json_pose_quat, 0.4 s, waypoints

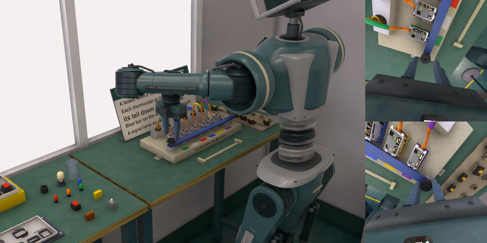R 402 -200 76, 1 0 -100, 73 -68 1, 29. L 401 156 103, 0 0 -100, -99 -10 0, 40. Base. Camera -692 1211 849, 64 -65 -42, -71 -70 0
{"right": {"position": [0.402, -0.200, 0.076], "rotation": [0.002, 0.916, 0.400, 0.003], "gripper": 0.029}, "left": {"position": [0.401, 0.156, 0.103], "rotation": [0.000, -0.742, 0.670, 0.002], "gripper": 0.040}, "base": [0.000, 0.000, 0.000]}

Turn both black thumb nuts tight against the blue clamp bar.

{"right": {"position": [0.402, -0.200, 0.073], "gripper": 0.023}, "left": {"position": [0.402, 0.156, 0.095]}}
